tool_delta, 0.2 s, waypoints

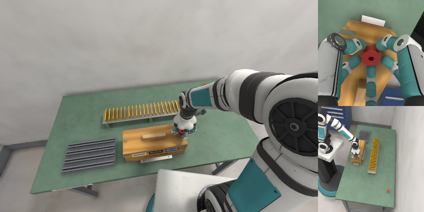R 122 666 357, 0 100 0, -53 0 -85, 38, tips 0 -27 146, 26 -8 146, 16 22 146, -16 22 146, -25 -8 147. Base. Camera 826, 0 79 62, 100 0 0

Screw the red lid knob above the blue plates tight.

R500500500501500454496t500503500i496501500m498497500r502497500l505501499 B500500500
